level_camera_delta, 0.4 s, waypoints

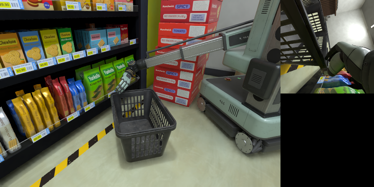R -145 465 935, -64 68 -36, 22 -29 -93, 35, tips 16 19 124, 21 67 125, 4 69 125, -12 68 122. Camera 707, 0 46 89, 100 0 0

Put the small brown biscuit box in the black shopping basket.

R500498499500500500494t499506500i500500500m500500501r501500499
